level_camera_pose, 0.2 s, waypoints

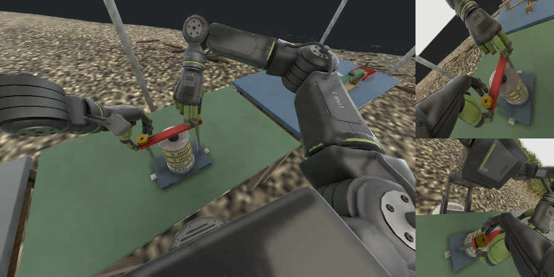R -39 315 335, 0 100 -1, -24 -1 -97, 43, tips 15 18 124, 24 76 125, 6 76 125, -10 40 66, -21 39 60. L -191 314 245, 0 100 1, -26 1 -97, 43, tips 15 -18 124, 24 -76 125, 6 -76 125, -10 -40 66, -22 -39 60. Base. Head -22 52. Camera 1291, 0 79 61, 100 0 0
R490579334500600499476499403043t500500500i500500500m500500500r500500500l500500500 L452579311500600501474501403043t500500500i500500500m500500500r500500500l500500500 B500500500 E500500

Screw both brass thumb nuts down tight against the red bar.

R490579334500600500507500400043r500500499 L452579311500600501508501400043t500501500r500500499 E501500
